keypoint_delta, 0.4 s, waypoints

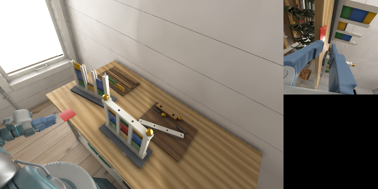R -429 711 428, 77 14 62, 15 -99 4, 22. Base. Camera 1500, 8 73 68, 99 -11 0

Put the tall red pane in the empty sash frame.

R505542481481468533469467529 B500500500
